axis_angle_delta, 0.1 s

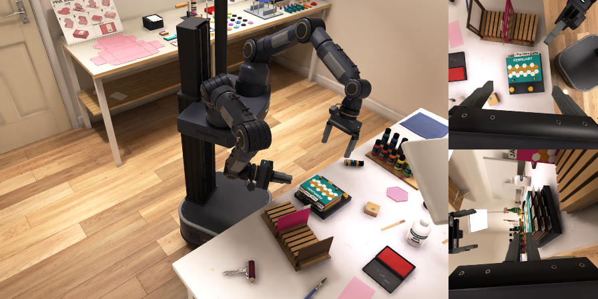R 402 -261 846, 94 31 -13, -7 -17 -98, 10. L 536 -174 998, -7 -33 -94, -80 59 -14, 110. Base. Camera 623 -1262 1826, -35 69 -64, 89 45 0

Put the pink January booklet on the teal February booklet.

right position: -0.2 -2.0 0.3; rotation: -0.79 -0.19 0.59 8.1
left position: 0.0 0.0 0.0; rotation: -0.73 -0.68 0.05 0.1
base: 0.0 0.0 0.0
